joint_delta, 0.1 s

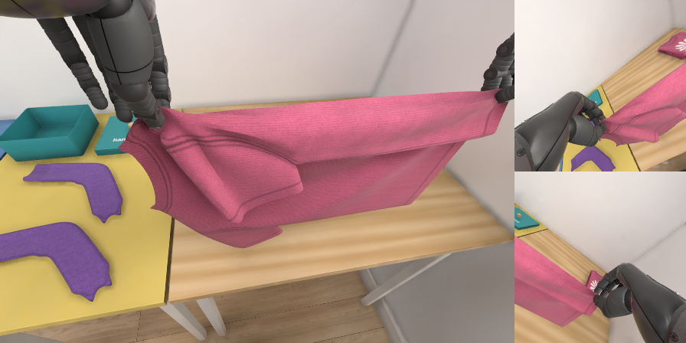R joints 114 79 -39 125 -86 107 -137, 350 -345 361, 22 0 -97, 97 0 22, 0, tips 16 43 122, 21 58 125, 4 58 125, -12 52 122, -28 54 109. L joints 147 26 -78 116 101 -101 91, 351 39 361, 9 1 -100, -100 1 -9, 0, tips 15 -45 121, 20 -59 125, 4 -58 124, -12 -55 122, -28 -57 109. Torso joints 176. Base. Camera 163 -18 477, 67 -14 -73, -18 -98 3

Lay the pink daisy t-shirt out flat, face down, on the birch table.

R478511492508487472496500t503528485i499481492m501492496r500500500l500500500 L486503490507482510500500t504476487i500518493m500507497r500500500l500500500 B500500500
